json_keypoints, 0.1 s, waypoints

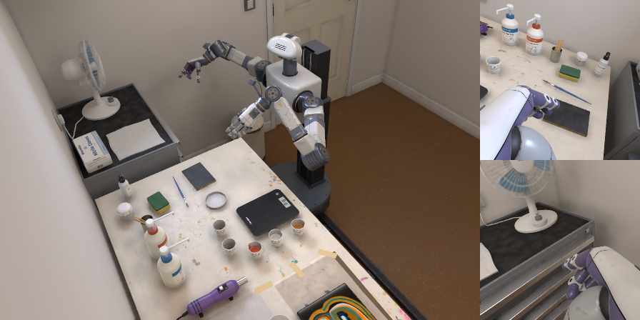R 475 -334 511, 63 38 -68, 55 -83 5, 79, tips 15 -12 123, 17 106 124, 4 59 107, -12 60 112, -25 74 109. L 493 208 554, 40 -63 -66, -81 -59 7, 96, tips 15 12 123, 21 -106 124, 4 -106 125, -13 -107 122, -28 -104 102. Base. Camera 1068 1467 1614, -31 -67 -68, -87 49 -8
{"right": {"points": [399.6, -379.2, 592.5, 448.0, -292.5, 508.8, 502.7, -375.5, 513.5], "thumb": [15.0, -12.0, 123.1], "index": [17.2, 105.7, 123.9], "middle": [4.1, 59.2, 107.3], "ring": [-12.1, 59.7, 111.7], "little": [-25.5, 74.1, 108.6]}, "left": {"points": [444.4, 284.0, 633.4, 445.8, 174.2, 557.9, 539.3, 242.4, 549.6], "thumb": [15.0, 12.0, 123.1], "index": [21.1, -105.6, 124.2], "middle": [4.0, -106.2, 125.3], "ring": [-12.6, -106.9, 121.5], "little": [-28.2, -104.4, 102.2]}, "base": [0.0, 0.0, 0.000]}

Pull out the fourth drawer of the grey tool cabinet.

{"right": {"points": [399.6, -379.2, 592.5, 450.4, -296.2, 508.9, 500.3, -371.9, 513.3], "thumb": [14.9, -12.0, 123.1], "index": [15.6, 105.6, 124.2], "middle": [5.7, 42.7, 78.9], "ring": [-9.7, 39.8, 70.2], "little": [-21.5, 38.4, 62.5]}, "left": {"points": [444.4, 284.1, 633.4, 445.8, 174.3, 557.9, 539.3, 242.5, 549.6]}}
